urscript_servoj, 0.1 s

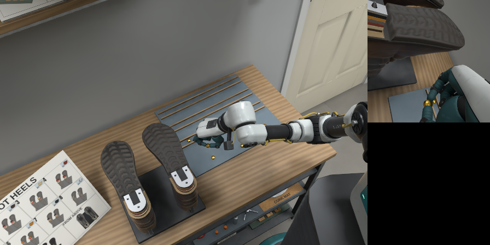R joints -1 32 127 15 -89 33, 413 -353 961, 0 0 -100, 95 -30 0, 2, tips 18 34 106, 18 58 108, 7 45 63, -10 43 56, -22 42 51. Torso joints 401. Base. Camera 442 268 1956, 4 -59 -81, -100 3 -7
servoj([-0.0153, 0.5556, 2.2086, 0.2543, -1.5504, 0.5753])
rq_move(249)
set_thumb([0.018, 0.034, 0.106])
set_index([0.018, 0.058, 0.108])
set_middle([0.007, 0.045, 0.063])
set_ring([-0.010, 0.043, 0.056])
set_little([-0.022, 0.042, 0.051])
set_torso([0.401])
set_base([0.000, 0.000, 0.0000])

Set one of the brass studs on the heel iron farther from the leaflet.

servoj([0.1340, 0.5296, 2.2933, 0.3549, -1.7345, 0.4630])
rq_move(254)
set_thumb([0.018, 0.039, 0.104])
set_index([0.019, 0.052, 0.105])
set_ring([-0.010, 0.044, 0.056])
set_little([-0.021, 0.041, 0.052])
set_base([0.000, 0.000, 0.0002])
